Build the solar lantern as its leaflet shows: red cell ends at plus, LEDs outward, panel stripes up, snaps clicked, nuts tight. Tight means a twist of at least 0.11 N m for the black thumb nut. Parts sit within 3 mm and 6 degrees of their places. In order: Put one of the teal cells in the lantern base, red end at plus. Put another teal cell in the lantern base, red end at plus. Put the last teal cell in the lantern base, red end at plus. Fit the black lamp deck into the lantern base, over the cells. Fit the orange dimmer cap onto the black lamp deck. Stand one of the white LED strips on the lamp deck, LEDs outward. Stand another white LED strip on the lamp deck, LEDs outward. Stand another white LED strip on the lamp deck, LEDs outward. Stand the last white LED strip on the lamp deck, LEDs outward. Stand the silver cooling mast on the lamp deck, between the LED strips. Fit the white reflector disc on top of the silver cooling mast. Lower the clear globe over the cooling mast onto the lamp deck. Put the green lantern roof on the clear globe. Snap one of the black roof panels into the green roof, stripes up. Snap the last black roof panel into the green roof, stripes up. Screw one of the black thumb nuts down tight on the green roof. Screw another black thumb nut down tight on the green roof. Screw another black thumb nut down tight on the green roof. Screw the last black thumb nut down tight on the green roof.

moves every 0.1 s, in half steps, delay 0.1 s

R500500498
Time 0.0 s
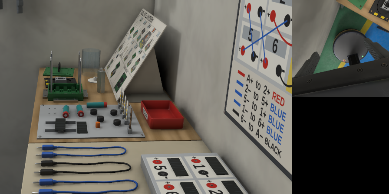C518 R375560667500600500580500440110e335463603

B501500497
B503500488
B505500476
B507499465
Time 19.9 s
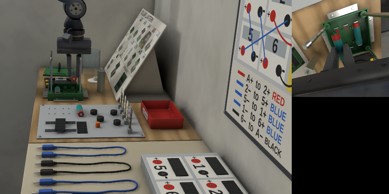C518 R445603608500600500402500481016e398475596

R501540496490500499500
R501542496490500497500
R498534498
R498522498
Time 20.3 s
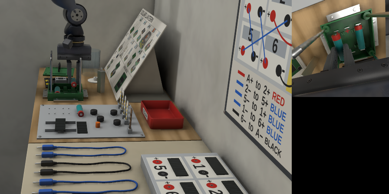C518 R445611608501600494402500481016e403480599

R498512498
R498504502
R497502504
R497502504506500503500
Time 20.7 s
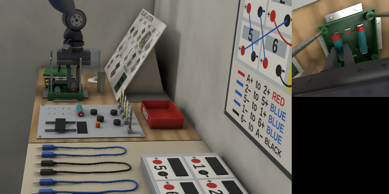C518 R445613608501600494402500481016e404481600

R498504500512500504500
R498506498510500501500
R498506498
hold
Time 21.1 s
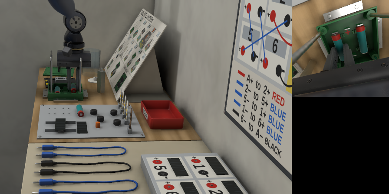C518 R445614608500600499402500481016e405482598

R500500498
hold
hold
R498506500
R498512500
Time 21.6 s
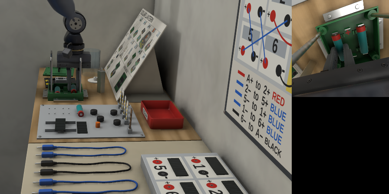C518 R445615608500600499402500481016e406482598

R498516500
R498518500
R498510498
R498498498
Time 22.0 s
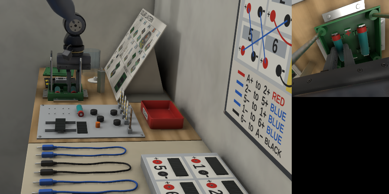C518 R445617608500600499402500481016e407483599

hold
hold
hold
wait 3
R498498500500500500510
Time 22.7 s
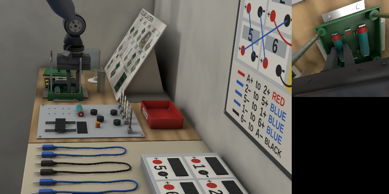C518 R445617608500600499402500481016e407483598

R498498500500500500505
hold
hold
R500500498
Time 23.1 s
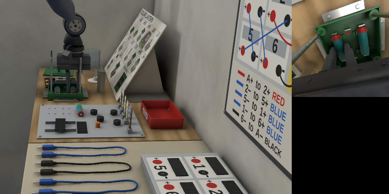C518 R445617608500600499402500481021e407483599

hold
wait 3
R498470500
R498436500
R498404498
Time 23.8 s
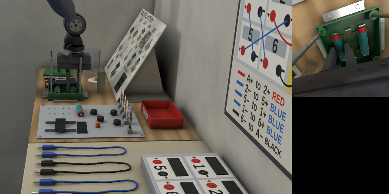C518 R445613608500600499402500481021e403479597

R498386498
R498374498
R501378490500500500509
R513412453500498500500
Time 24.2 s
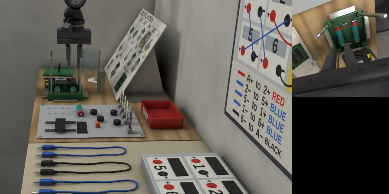C518 R445588608500600500402500481022e386468592

R523452414
R531490389500496502500
R532516381500496502500
R532536383500496500500
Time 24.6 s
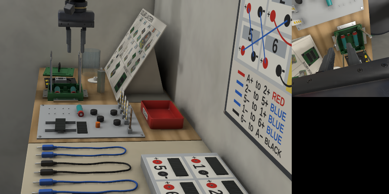C518 R450580589500600500402500479030e386468584

R529548391500496500500
R524566411
R518582432498498500500
R511590457
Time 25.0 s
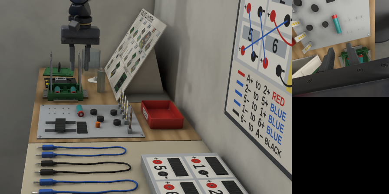C518 R456591568499600501403499477030e398475575

R506590475
R502576488
R501556496
R498530500
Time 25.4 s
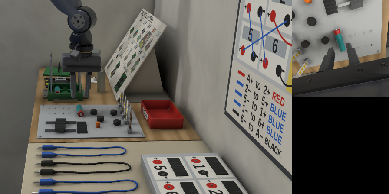C518 R458609563499600500403499476030e408483572

hold
hold
hold
R501512496500500500495
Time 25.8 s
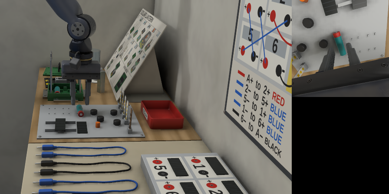C518 R457611564500600500403499476030e409484572

R501526490
R499530492
R499524496500500498500
R498514500
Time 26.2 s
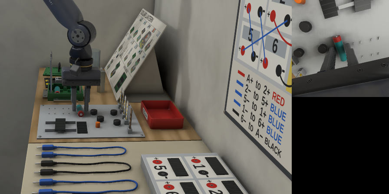C518 R458617562500600500403500476025e412487571

R498504500
hold
R498498500500500500474
hold
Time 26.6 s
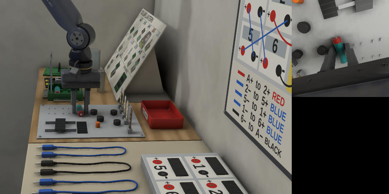C518 R458618562500600500403500476024e413488571

hold
hold
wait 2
R500474500
R498448502
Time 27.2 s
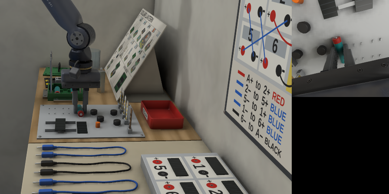C518 R458617562500600500403500476016e412487571

R495420509
R489404521
R480402541500502500500
R470416562
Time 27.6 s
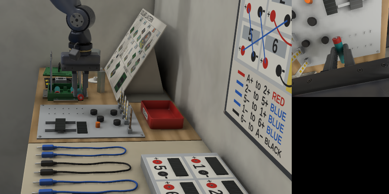C518 R456599565500600500403500476016e399475575

R463436581500502502500
R458454593502502502500
R457470601502504500500
R457486599
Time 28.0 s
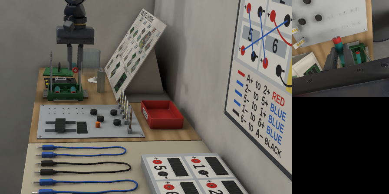C518 R449588581500600499402500478016e389469582

R457510595502502500500
R463536581502502500500
R475560557
R485572534500502500500
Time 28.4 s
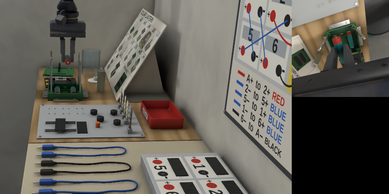C518 R440591602500600500402500480016e387469592

R492564513
R497546504
R498524500
hold
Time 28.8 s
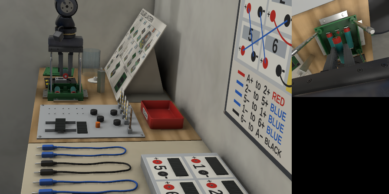C518 R439603605500600500402500481016e395473595

hold
hold
R501518496494500499500
R501538496490500499500
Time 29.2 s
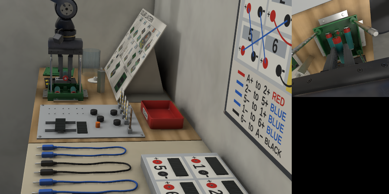C518 R439604605500600499402500481016e396474595

R500544498492500499500
R500536498496500499500
R498522498498500498500
R498512498
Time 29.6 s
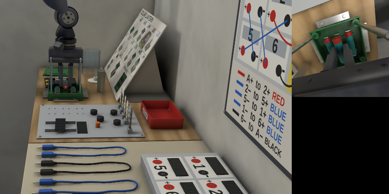C518 R439612605500600494402499481016e402479598

R498504502
R497502504
R497502504508500503500
R498504500514500504500
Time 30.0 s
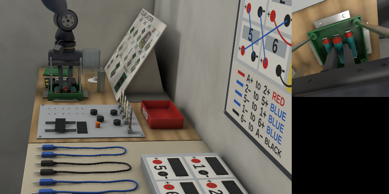C518 R439614606501600494402500481016e402479598

R500504498510500501500
R500504498
hold
hold
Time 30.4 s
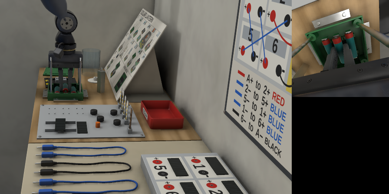C518 R439615606500600500402500481016e403480597

hold
R498500498500500500510
R498500498500500500504
hold
hold
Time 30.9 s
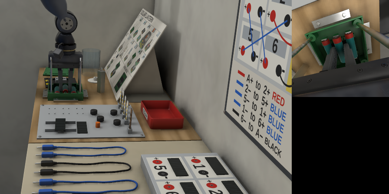C518 R439615605500600500402500481021e403480597

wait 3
R498484500
R498470500500500500488
R498476500
hold
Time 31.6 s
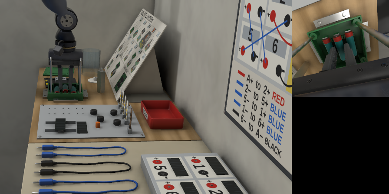C518 R439612605500600500402500481020e401478596

R500498498
R500500498
R500506500
R498514500
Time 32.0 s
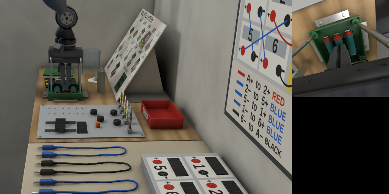C518 R439611605500600500402500481005e400477596

R498520500
R498518498
R498516498
hold
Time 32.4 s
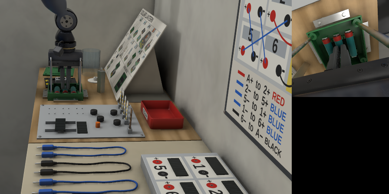C518 R439614606500600500402500481005e403479597

hold
R498484498
R498454498
R500420500
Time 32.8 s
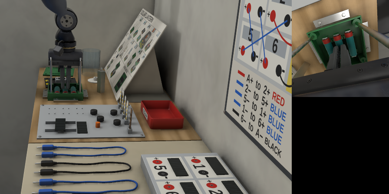C518 R439611605500600500402500481005e402478596

R498398502
R494390513
R490392529500498500540
R483412556500496500500
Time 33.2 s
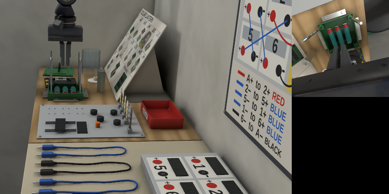C518 R438587609500600500402500480008e382466593

R476440581500496500500
R469476598500494502500
R469508600500494502500
R472540589502494500500
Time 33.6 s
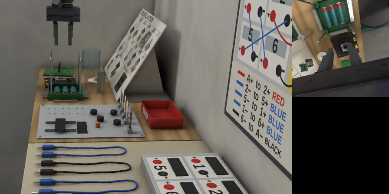C518 R432580628500600499403499476044e377465599

R479564570
R487580545502498500500
R492586527
R496586512502498500500
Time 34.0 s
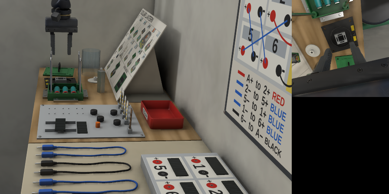C518 R429596639500600500403500474045e385472609

R497580504
R498564500
R498546498
R498522498
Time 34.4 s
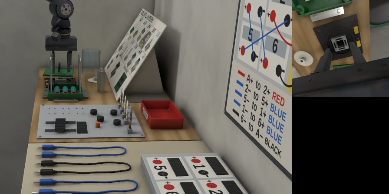C518 R429611640500600500404500474045e394479615

hold
hold
hold
R500514498
R501528496498502500500
